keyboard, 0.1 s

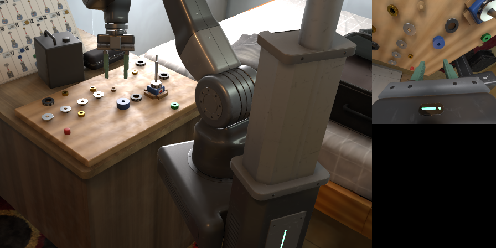R -174 663 1245, 3 90 -43, 100 -1 6, 46. Base. Camera 797, 3 55 83, 100 -6 0

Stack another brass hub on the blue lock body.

> a16 f11 s12 q3
